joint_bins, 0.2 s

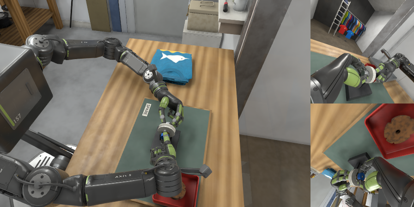R joints 84 8 -71 30 -56 90 -86, 595 34 94, -31 95 -1, 1 -1 -100, 19, tips 13 32 124, 24 64 125, 7 67 125, -10 43 56, -22 42 51. L joints 60 49 -63 91 123 -18 25, 590 96 95, 2 -97 -24, -100 0 -8, 12, tips 19 -34 124, 23 -61 125, 4 -61 125, -10 -43 56, -22 -42 51. Torso joints 239. Base. Camera 664 -398 742, -16 65 -74, 97 25 1

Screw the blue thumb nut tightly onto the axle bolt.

127 129 129 130 129 127 129 10 128 128 128 128 128 128 128 128 128 128 128 128 128 128 128 128 128 128 128 128 128 128 0 127 128 127 128 128 128 128 128 128 128 128 128 128 128 128 128 128 128 128
